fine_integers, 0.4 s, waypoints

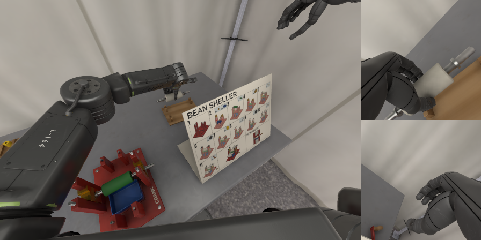R 533 -364 1157, 27 10 -96, 90 33 29, 35, tips 12 15 104, 18 63 105, 3 63 105, -11 64 102, -23 65 92. L 658 -24 841, 0 0 -100, -94 -33 0, 32, tips 14 -17 105, 17 -61 105, 3 -61 106, -11 -61 102, -23 -72 93. Base. Camera 134 -15 1267, 64 -5 -77, -9 -100 -1
53288,-36390,115722,16881,24191,3625,3499,1239,1531,10435,1757,6298,10532,335,6282,10511,-1056,6361,10249,-2318,6521,9194,65808,-2389,84105,-25577,18189,30,3188,1358,-1698,10451,1709,-6147,10535,333,-6143,10564,-1061,-6118,10233,-2281,-7209,9256,0,0,0

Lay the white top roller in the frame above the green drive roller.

53125,-35973,115922,16860,24167,3592,3518,1198,1544,10445,1869,6190,10534,431,6239,10511,-1052,6429,10246,-2312,6537,9193,65627,-2171,84305,-25671,18109,-50,1813,1357,-4498,9451,1722,-4579,10148,368,-5305,10328,-1034,-5703,10153,-2318,-7392,9175,-4241,8984,-14
